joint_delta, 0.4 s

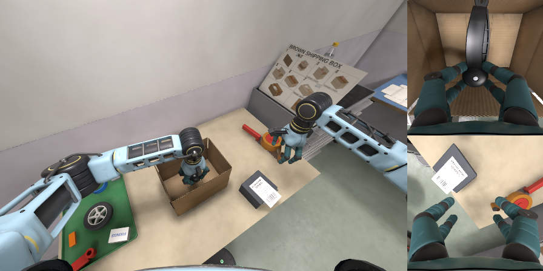R joints 51 60 -52 104 73 -96 36, 464 -309 241, -1 0 -100, 100 0 -1, 69, tips 19 -43 131, 19 42 131, -19 43 131, -19 -43 131. L joints 55 24 -78 102 -121 94 14, 400 36 162, 0 1 -100, 51 -86 -1, 21, tips 20 18 128, 19 -19 130, -19 -22 130, -19 23 131. Torso joints 854. Base. Head 0 50. Camera 131 -2 730, 65 0 -76, 0 -100 0

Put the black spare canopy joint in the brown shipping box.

R500500500499500500499501t500500500i500500500r500500500 L419479430397411364482485t498480491i501536478m501539477r501458473 B500500500
